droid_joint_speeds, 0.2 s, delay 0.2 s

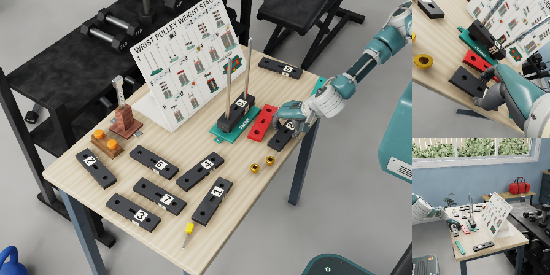R joints 51 59 -102 119 4 -65 92, 413 -185 16, 1 -9 -100, 100 -1 2, 40, tips 15 20 124, 23 75 125, 6 75 125, -10 40 58, -21 40 53. Torso joints 727. Base. Camera 53 785 1108, 38 -55 -75, -82 -57 0

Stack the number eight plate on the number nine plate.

[0.35, 0.18, 0.20, 0.42, 0.52, -0.27, -0.31, 0.74, -0.006, 0.004, -0.004, 0.000, 0.000, 0.000, 0.000, 0.000, 0.000, 0.000, 0.000, 0.000, 0.000, 0.000, 0.000, 0.001, 0.000, 0.000, 0.00]
